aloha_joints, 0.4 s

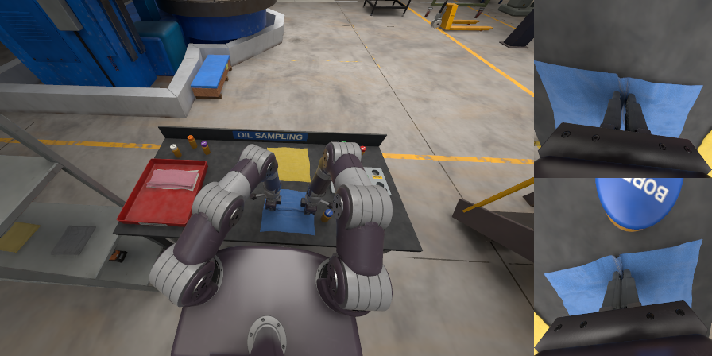R joints 0 54 34 87 0 6 -84, 410 -188 13, 0 0 -100, -100 10 0, 6. L joints -28 66 16 83 0 15 -67, 424 -2 13, 0 0 -100, 100 -9 0, 13. Torso joints 814. Base. Camera 14 3 879, 57 3 -82, 5 -100 0
[-0.484, 1.147, 0.285, 1.453, -0.004, 0.254, -1.177, 0.14, -0.003, 0.934, 0.598, 1.511, -0.003, 0.098, -1.469, 0.06, 0.814, 0.000, 0.000, 0.000]

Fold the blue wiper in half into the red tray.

[-0.482, 1.154, 0.285, 1.448, -0.002, 0.251, -1.181, 0.02, -0.003, 0.942, 0.598, 1.504, 0.005, 0.099, -1.477, 0.01, 0.814, 0.000, 0.000, 0.000]
